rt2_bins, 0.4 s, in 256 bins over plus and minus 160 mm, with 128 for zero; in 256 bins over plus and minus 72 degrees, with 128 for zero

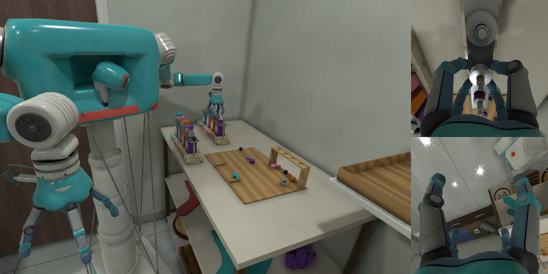R 485 -202 215, 0 0 -100, 0 100 0, 126, tips 0 -73 123, 72 0 123, 0 72 123, -72 0 123. L -42 660 137, 0 0 -100, -44 90 0, 38, tips 0 26 123, 25 0 124, 0 -26 123, -26 0 123. Base. Camera 867 -232 542, -68 62 -40, 66 75 4

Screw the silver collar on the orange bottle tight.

0 128 128 128 128 128 128 0 128 128 128 128 128 128 128 128 128 128 128 128 128 128 128 129 128 209 174 128 129 128 130 128 128 128 127 128 127 128 128 128 128 128
